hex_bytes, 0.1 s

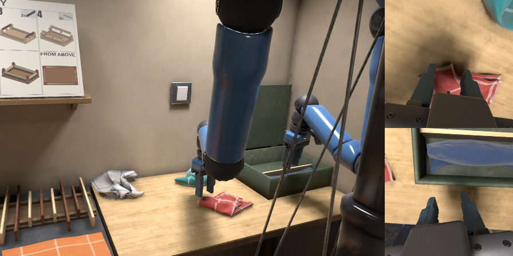R 376 407 1093, -7 99 13, 75 -4 66, 39. L 71 512 1050, 0 100 0, 77 0 64, 42. Base. Camera 549, 1 26 97, 100 -5 0

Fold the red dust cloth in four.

80080080080080080096080B7FA84E8008008008CD800800800
